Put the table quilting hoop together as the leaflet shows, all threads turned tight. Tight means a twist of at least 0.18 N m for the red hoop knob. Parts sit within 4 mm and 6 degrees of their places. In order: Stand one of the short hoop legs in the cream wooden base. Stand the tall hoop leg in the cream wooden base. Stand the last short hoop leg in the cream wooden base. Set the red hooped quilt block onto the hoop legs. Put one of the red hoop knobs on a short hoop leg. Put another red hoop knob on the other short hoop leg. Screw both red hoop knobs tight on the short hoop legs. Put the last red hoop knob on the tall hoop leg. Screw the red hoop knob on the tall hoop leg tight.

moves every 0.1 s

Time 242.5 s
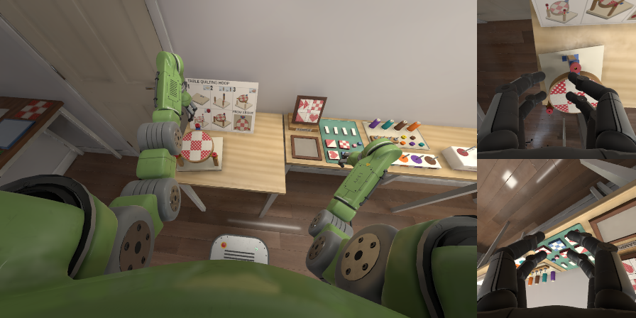C559 R635663343525592530423500564034t518475646i518525646m482525647r482475646e573632268 L434638400492600502599508486034t519525647i518475647m482475646r482524646e447586321

L469484507500500499500
L479489504500501495500
L489493500499502495500
L496495499499501496500
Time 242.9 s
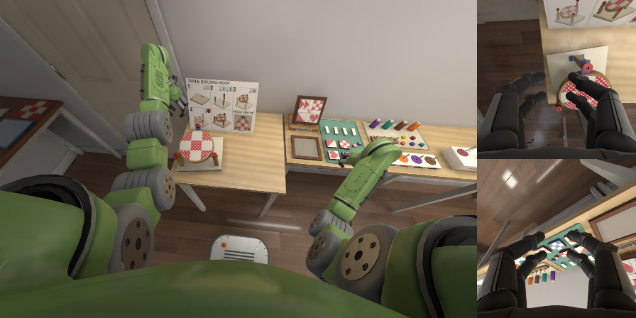C559 R635663343525592530423500564034t518475646i518525646m482525647r482475646e574632268 L427634401498600500599502484034t519525647i518475647m482475646r482525646e441579324

L499498498500500497500
L500499498
hold
hold
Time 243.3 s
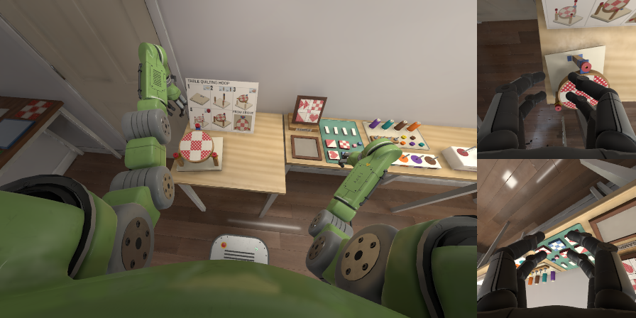C559 R635663343525592530423500564034t518475646i518525646m482525647r482475646e573632268 L426634401500600501599500484034t519525647i518475647m482475646r482525646e440579325

hold
hold
hold
hold
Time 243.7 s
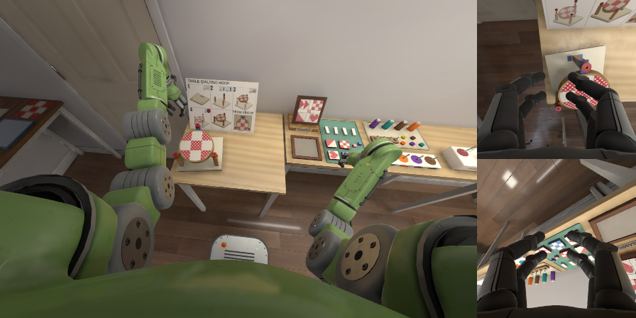C559 R635663343525592530423500564034t518475646i518525646m482525647r482475646e574632268 L426634401500600501599500484034t519525647i518475647m482475646r482524646e440579325

hold
hold
hold
hold
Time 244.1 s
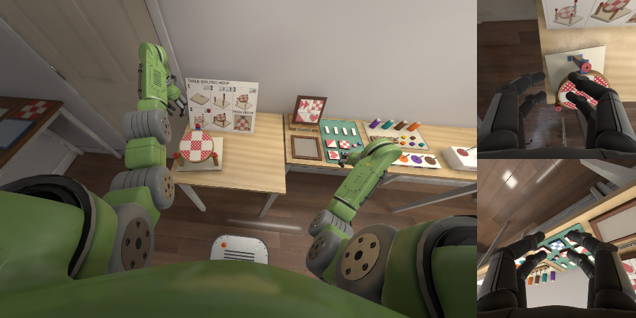C559 R635663343525592530423500564034t518475646i518525646m482525647r482475646e573632268 L426634401500600501599500484034t519525647i518475647m482475646r482525646e440579325

done
